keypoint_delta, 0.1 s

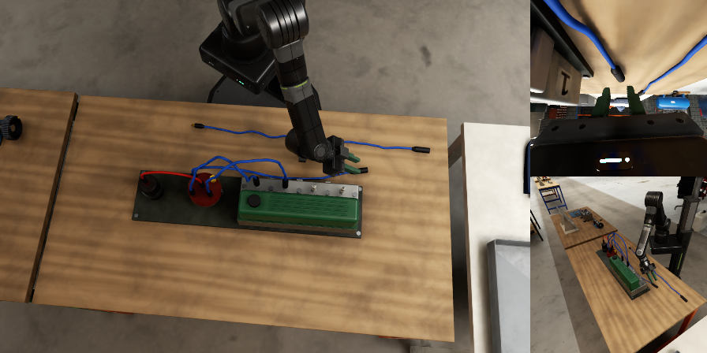R 230 1381 496, 77 64 -9, 5 8 100, 28. Base. Camera 1434, -3 95 32, 100 4 0

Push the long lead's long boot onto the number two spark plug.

R508518499501500501501500501 B500500500
